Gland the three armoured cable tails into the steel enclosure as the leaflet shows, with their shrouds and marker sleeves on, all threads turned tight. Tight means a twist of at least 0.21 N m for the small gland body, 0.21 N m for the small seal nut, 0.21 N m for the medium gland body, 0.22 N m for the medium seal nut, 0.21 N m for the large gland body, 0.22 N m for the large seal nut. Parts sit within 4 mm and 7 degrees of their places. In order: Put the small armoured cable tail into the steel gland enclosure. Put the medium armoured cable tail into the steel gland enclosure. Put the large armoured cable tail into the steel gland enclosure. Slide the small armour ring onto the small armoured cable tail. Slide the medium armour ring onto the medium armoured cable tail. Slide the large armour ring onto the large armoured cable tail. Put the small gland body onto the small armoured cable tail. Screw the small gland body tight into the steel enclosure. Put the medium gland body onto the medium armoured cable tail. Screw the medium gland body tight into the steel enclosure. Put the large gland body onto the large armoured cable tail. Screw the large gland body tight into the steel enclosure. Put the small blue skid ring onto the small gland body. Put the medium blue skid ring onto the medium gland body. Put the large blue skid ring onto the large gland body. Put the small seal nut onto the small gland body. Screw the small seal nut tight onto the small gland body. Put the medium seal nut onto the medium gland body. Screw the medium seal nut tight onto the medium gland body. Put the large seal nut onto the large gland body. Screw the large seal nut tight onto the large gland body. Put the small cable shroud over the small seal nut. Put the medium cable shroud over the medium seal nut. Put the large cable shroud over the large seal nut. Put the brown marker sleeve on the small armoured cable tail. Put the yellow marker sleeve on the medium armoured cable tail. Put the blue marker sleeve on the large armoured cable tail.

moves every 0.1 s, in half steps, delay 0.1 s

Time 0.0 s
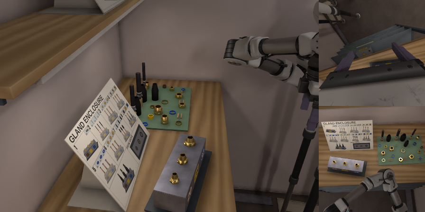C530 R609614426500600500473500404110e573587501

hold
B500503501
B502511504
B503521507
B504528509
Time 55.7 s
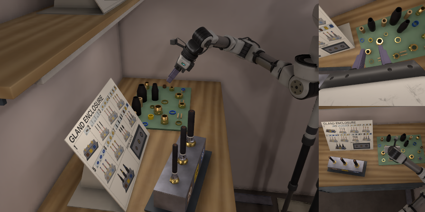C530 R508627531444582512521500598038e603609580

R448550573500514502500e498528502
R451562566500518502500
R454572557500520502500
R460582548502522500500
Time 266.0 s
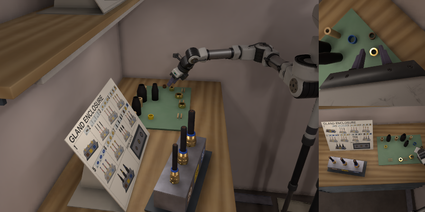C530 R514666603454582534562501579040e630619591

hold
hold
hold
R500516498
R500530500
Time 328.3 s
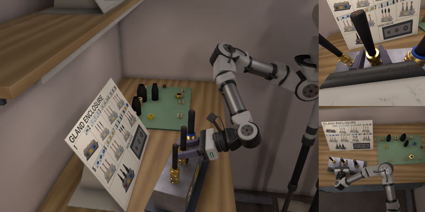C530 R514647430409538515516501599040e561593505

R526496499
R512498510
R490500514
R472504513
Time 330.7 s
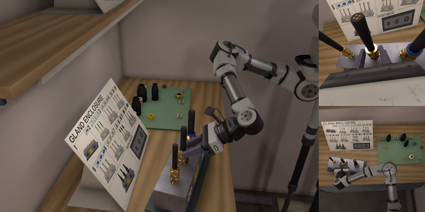C530 R518647430419558510513501599039e562592511

R496502501497494470500
R496502501497494470500
R496502501497496470500
R496502501497496474500
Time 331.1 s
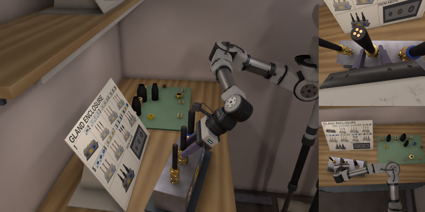C530 R517647430434575505509501600039e562594515

R498500500499498484500
R500500500
hold
R500500500500500500461
hold
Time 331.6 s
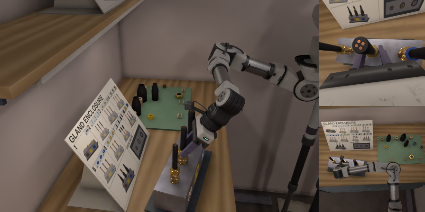C530 R517647430442581504508501600039e562596517

hold
hold
hold
hold
R500500500500512500500
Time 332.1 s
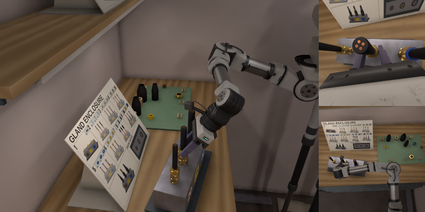C530 R517647430442581504508501600037e561596517

R500500502500524500500
R500500502500532500500
R502500502500534500500
R500500502500532500500
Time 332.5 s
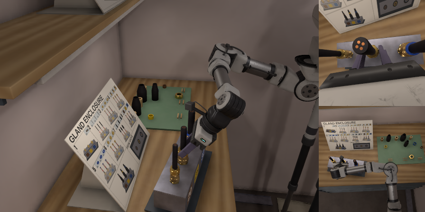C530 R517647430443581514524500597038e561595512

R498500502500532500500
R500500502500532500500
R500500502500532502500
R499500504500530502500
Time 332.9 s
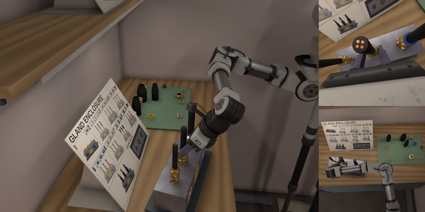C530 R517647430448581527546500589037e560595504

R499500504500526500500
R500502502500516500500
hold
hold
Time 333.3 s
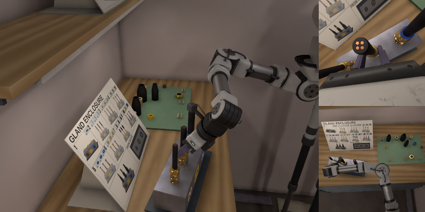C530 R517647431453581534559500581034e560596499

R500502502500500500510
R502502502500500500505
hold
R500500500
hold
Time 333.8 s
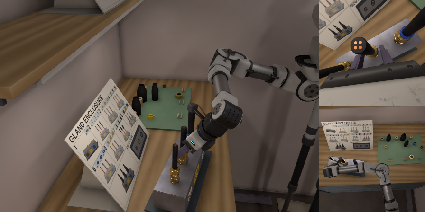C530 R517648431453581534559500581044e560596499

hold
hold
R500500500505492507500
R500498498511484514500
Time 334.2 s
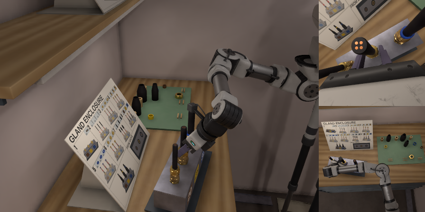C530 R517647431452581534559501581039e560596499

R500498498514480520500
R500500498512480520500
R500500498510480521500
R502500500510480521500
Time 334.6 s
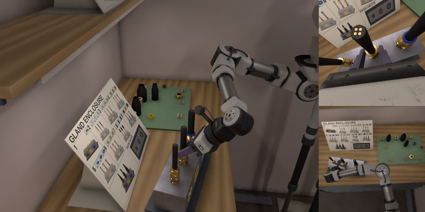C530 R517647430436570533546501589039e561593499

R502498500510480521500
R502498500510482521500
R505500503505490513500
R507502507
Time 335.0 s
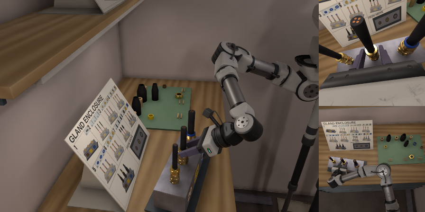C530 R518647430422557528534500594040e562591501

R496502511
R484504513
R475508517
R471510518
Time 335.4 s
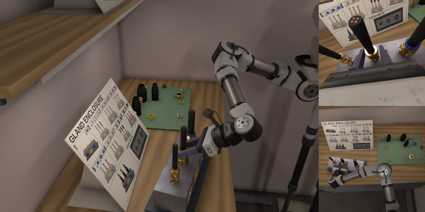C530 R516647431421556526532501595041e562590502

R467512520
R469512518
R477508506
R486504492
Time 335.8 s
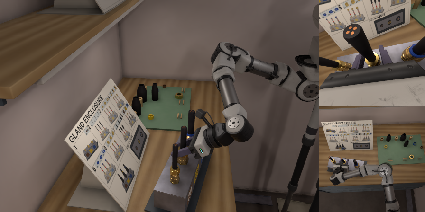C530 R511649433422556526533501594041e562592503

R502498487
R518494487
R527490483
R533488482
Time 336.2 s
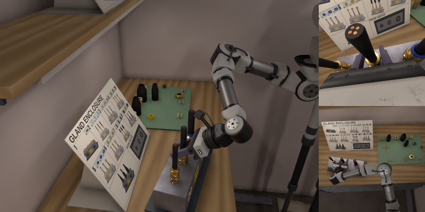C530 R511649432422556528534501594041e561592502

R531490482
R530492484
R523494490
R514498497500498498500
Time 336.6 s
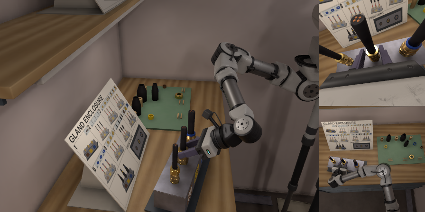C530 R517647430422556528534500594041e562591500

R506498501496492491500
R500500500494486481500
R498500500494484477500
R496502499494482477500e498514545
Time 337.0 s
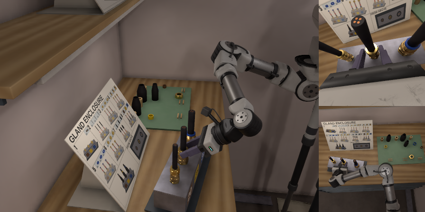C530 R518647430426564521527500596039e562591504

R496502499494482477500e492532546
R496502501494482477500
R496502501496482476500
R498502500498484480500
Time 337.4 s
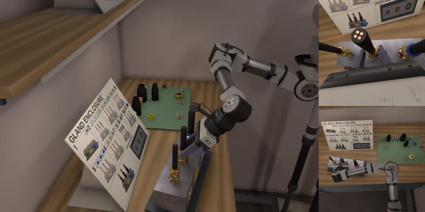C530 R517647430436576508514501599039e561595513

R500500498498490488500
hold
R500500500
hold
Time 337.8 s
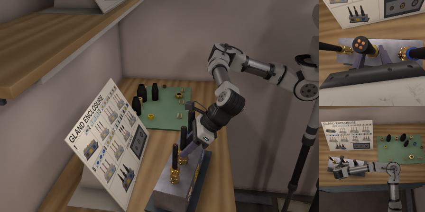C530 R517647430441581504508501600039e561596517

R500500500500500500460
hold
hold
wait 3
R500500500500512500500
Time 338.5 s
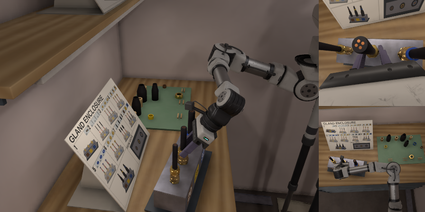C530 R517647430441581504508501600037e561596517

R500500500500526500500
R500500502500532500500
R502500502500532500500
R502500502500532500500
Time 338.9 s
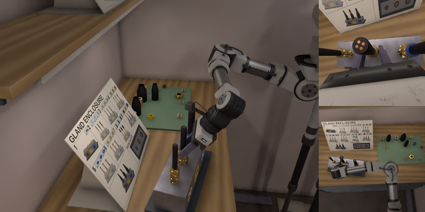C530 R517647430443581512521500598038e561596512

R500500502498532500500
R498500502498532500500
R498500502500532500500
R498500502500532500500
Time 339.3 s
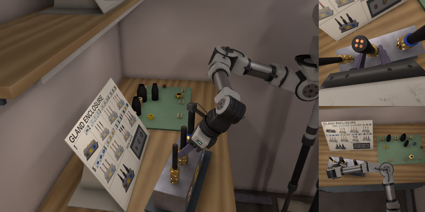C530 R517647430447581524543501590037e560596505

R500500502500528500500
R500500502500516500500
hold
hold
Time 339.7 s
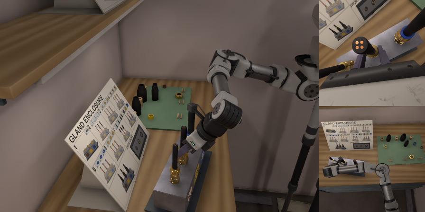C530 R517647431453581534559501581035e560597499

R500500500500500500510
R500500500500500500505
hold
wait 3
R500500500505496505500
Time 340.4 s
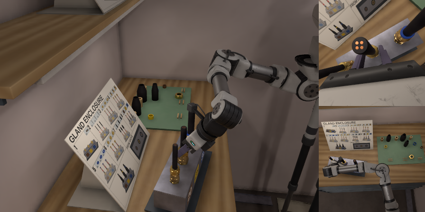C530 R517647431453581534559501581039e560597499

R500498500511490514500
R502498498514486522500
R502498498517484525500
R502498500517484527500
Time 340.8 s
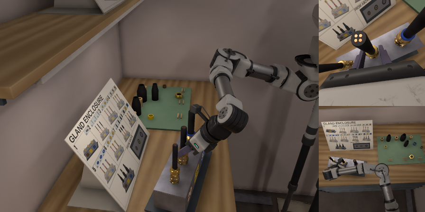C530 R517647430443574536554501584039e560595498

R500498500515484528500
R500498498513484526500
R502498498513484526500
R502498500513484528500
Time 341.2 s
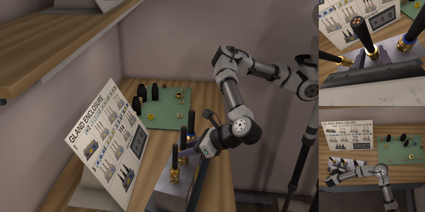C530 R517647430426557535543501590039e561592496

R502500500511486526500
R504500501508488521500
R507500505
R500500510
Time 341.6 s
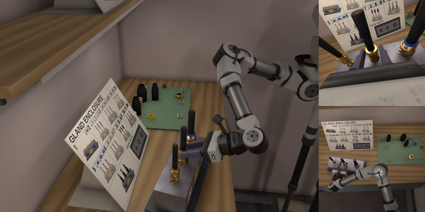C530 R518647430413539531534501594040e562590495

R484502515
R471504518
R461506521
R457506522
